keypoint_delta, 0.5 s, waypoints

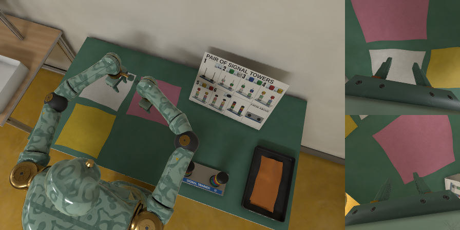R -106 1055 444, 1 100 0, 55 -1 83, 56. L -275 1059 563, 0 100 0, -56 -1 -83, 56. Base. Camera 2005, 0 94 35, 100 0 0

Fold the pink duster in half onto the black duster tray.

R591552549520500490484501508 L567552500519500491483499509 B500500500
